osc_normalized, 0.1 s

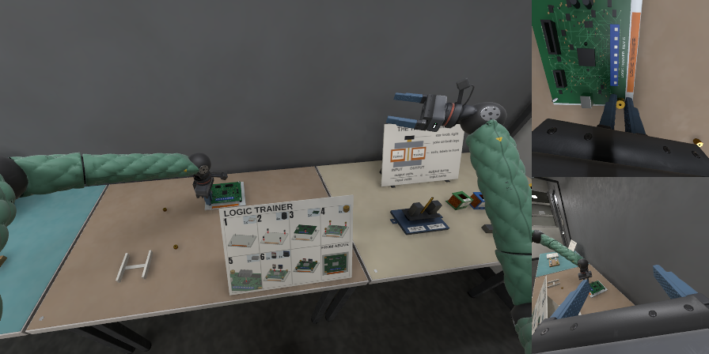R 793 -370 477, 46 89 -7, 87 -43 23, 110. L 776 282 40, 0 0 -100, -100 1 0, 15. Base. Camera 148 2 766, 74 3 -68, 4 -100 0

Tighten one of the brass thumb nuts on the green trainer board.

[0.000, 0.000, 0.000, 0.000, 0.000, 0.000, -1.00, -0.002, 0.000, 0.007, 0.000, 0.000, -0.322, 1.00, 0.000, 0.000, 0.000]
